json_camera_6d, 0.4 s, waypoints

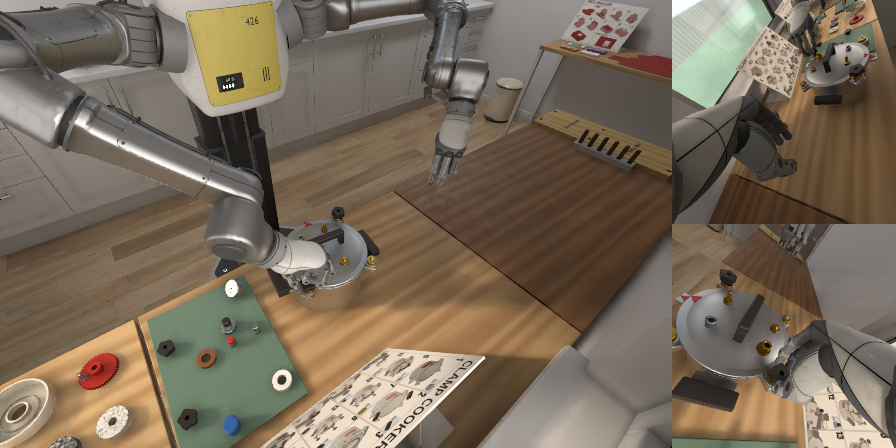R -59 121 648, -2 70 71, 95 -21 23, 24, tips 15 29 134, 27 69 135, 7 70 135, -11 46 60. L 258 -128 799, -2 71 71, 30 -67 68, 32, tips 15 -27 135, 26 -74 136, 7 -75 136, -11 -43 71. Base. Camera 703, 2 -71 -71
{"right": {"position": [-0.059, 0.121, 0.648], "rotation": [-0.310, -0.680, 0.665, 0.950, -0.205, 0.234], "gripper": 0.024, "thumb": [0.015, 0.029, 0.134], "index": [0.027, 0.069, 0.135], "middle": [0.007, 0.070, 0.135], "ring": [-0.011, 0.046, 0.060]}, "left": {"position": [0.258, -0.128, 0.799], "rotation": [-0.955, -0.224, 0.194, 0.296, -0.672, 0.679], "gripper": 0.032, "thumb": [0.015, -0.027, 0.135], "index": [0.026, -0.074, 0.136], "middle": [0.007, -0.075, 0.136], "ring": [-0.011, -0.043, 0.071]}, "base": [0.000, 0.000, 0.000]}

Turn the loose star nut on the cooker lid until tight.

{"right": {"position": [-0.058, 0.121, 0.648], "rotation": [-0.302, -0.681, 0.667, 0.953, -0.200, 0.227], "gripper": 0.025, "thumb": [0.015, 0.028, 0.134], "index": [0.027, 0.070, 0.135], "middle": [0.007, 0.071, 0.135], "ring": [-0.011, 0.045, 0.061]}, "left": {"position": [0.259, -0.128, 0.800], "rotation": [-0.955, -0.222, 0.196, 0.295, -0.670, 0.681], "gripper": 0.032, "thumb": [0.014, -0.027, 0.134], "index": [0.026, -0.074, 0.136], "middle": [0.007, -0.075, 0.135], "ring": [-0.011, -0.043, 0.071]}, "base": [0.000, 0.000, 0.000]}
